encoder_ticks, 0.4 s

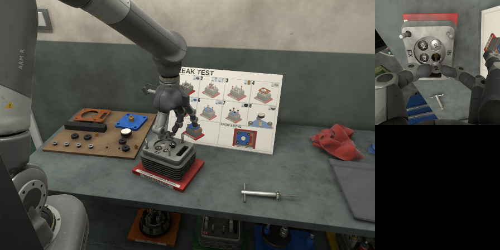R joints 22 19 -26 111 -6 61 -28, 412 -337 142, 0 0 -100, 75 -66 0, 17, tips 0 -23 158, 30 100 174, 0 17 160, -30 99 174. Torso joints 709. Base. Camera -328 -270 622, 85 -14 -52, -16 -99 0
2296,2266,1757,3310,1978,2741,1734,17,0,-23,158,30,100,174,0,17,160,-30,99,174,709,0,0,2048

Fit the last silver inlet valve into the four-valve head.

2302,2283,1762,3320,1999,2710,1734,2,0,-21,156,30,101,174,0,13,158,-30,100,174,709,0,0,2048
